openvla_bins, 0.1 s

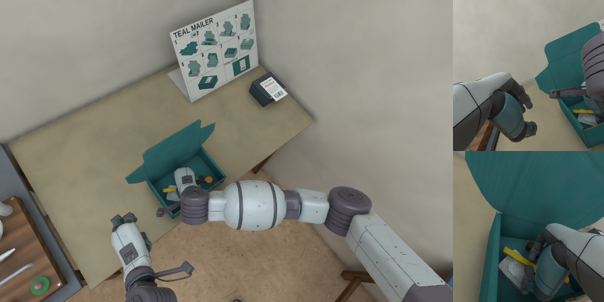R -165 141 945, -16 40 90, -16 -91 38, 3, tips 25 40 133, 27 72 136, 9 56 79. L -258 224 715, -24 4 97, 58 81 11, 31, tips 21 -32 153, 30 -84 155, 6 -84 154. Base. Camera 950, 16 -40 -90

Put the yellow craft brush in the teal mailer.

129 125 122 128 128 128 11 129 127 128 128 129 128 128 128 128 128 128 128 128 128 128 67 128 128 128 128 128 128 128 128 128 128 128 128
